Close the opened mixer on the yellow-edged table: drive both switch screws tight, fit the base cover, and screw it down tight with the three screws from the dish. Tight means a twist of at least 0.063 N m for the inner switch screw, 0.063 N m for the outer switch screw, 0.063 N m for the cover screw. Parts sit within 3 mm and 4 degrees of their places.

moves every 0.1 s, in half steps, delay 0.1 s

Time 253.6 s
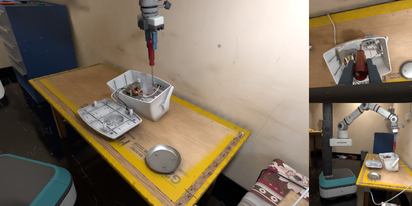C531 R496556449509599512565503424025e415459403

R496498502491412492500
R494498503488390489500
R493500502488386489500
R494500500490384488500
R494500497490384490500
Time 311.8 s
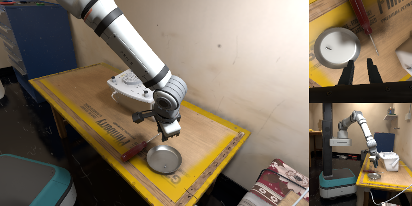C531 R509613371498594533451470582026e440495358

R512554443464418486500
R510546452470432488500
R507532466477450492500
R505520480484468496500
R501508493493484499500
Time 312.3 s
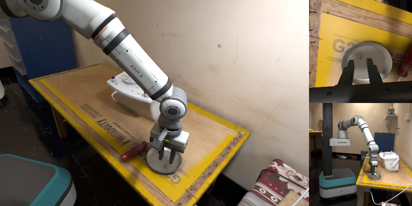C531 R513626357499600504406498535026e442506360

R500502497
hold
hold
R499504504500502500496
R499508507500502500488
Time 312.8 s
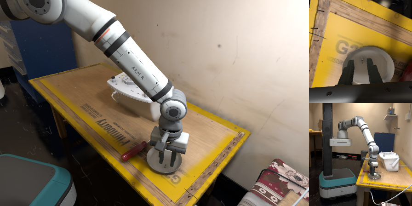C531 R513628356500600501404500528026e443507360

R499516510
R499520510
R497522509
R499520504
R501514501
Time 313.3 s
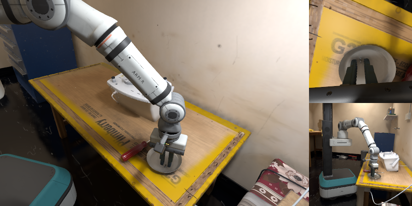C531 R512632358500600500404500529014e443510361

R500510500
R500504500
hold
hold
R500500500500500500486
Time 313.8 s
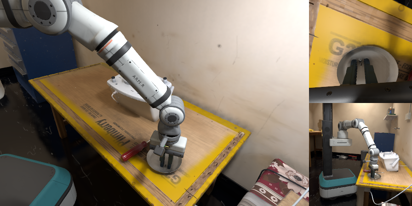C531 R513634358500600500404500529014e443512361

hold
hold
hold
hold
hold
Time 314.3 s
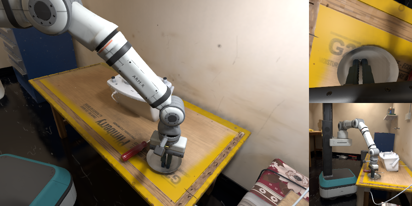C531 R513634358500600500404500529006e443512361

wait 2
R497498503
R495498506
R493498510
R495500509
hold
R499500501500500500510
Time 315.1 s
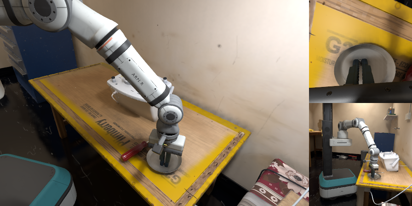C531 R511634360500600500404500529006e443511362

R499500501500500500508
hold
R500500500
hold
hold
